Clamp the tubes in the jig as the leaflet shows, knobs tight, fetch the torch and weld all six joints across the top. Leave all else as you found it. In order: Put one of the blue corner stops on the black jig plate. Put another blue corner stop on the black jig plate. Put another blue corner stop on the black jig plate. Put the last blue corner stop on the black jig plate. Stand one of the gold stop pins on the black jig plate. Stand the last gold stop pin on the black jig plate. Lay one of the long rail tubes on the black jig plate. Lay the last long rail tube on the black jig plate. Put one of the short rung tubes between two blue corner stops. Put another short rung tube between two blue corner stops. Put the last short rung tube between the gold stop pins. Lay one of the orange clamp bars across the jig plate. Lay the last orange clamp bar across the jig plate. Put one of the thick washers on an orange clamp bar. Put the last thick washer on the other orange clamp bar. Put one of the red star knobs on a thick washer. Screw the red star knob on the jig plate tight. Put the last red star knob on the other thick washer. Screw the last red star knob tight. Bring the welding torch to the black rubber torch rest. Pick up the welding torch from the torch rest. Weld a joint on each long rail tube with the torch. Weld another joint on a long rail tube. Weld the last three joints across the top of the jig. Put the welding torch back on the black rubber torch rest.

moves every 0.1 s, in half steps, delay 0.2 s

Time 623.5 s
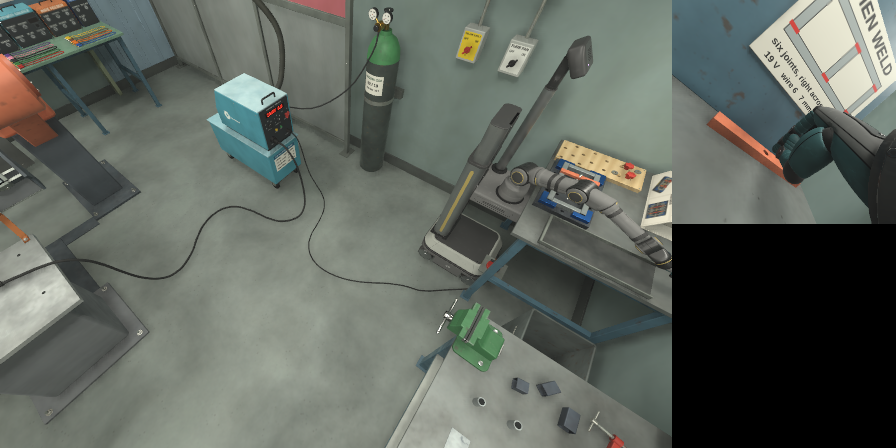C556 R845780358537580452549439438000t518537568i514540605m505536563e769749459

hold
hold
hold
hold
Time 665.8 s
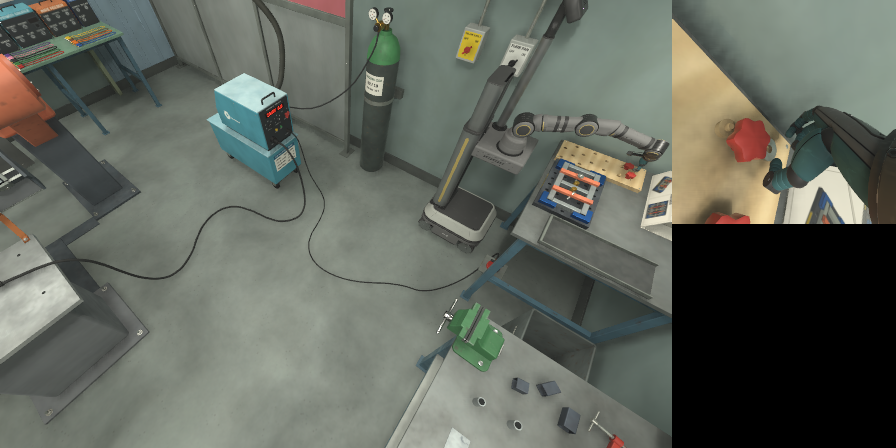C556 R899780528517597485575497566022t513515590i513564591m505536562e803728551

R498532499
hold
hold
R498504499
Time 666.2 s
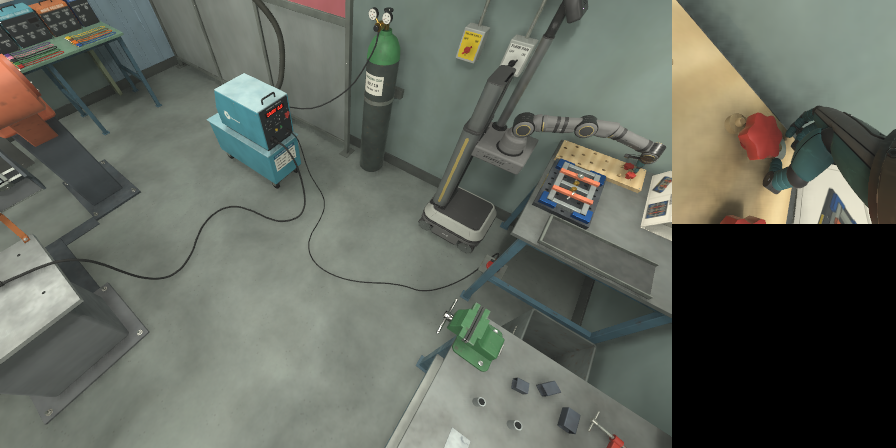C556 R899784528517597485575497566022t513515590i513564591m505536562e804729550

hold
Rt501499501
hold
Rt501502501i500498501
Rt501504501i500495501
R497502501
Ri501495500
Ri501495500
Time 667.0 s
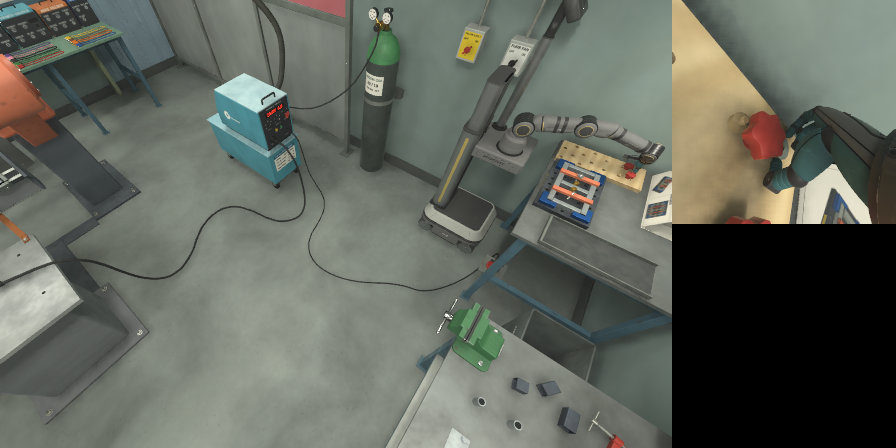C556 R899785528518597485575497566020t513517590i514562592m505536562e804729550

Rt501502500i501495500
R500504500t501503500i501495500
Rt501500500i500499500
Rt500501499i500498499m500500499
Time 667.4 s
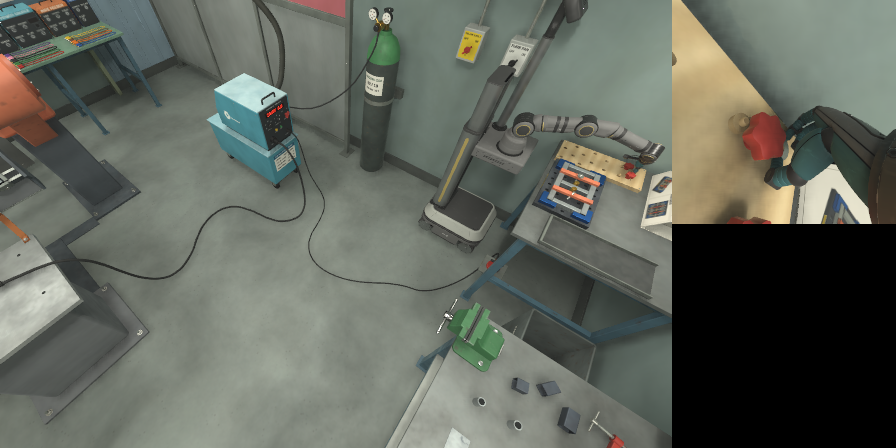C556 R899785528518597485575497566015t513519591i514557592m505536562e804729550

Rt500503499i500496498m500500497
hold
Rt501504499i501495499m500500497
Rm500500497
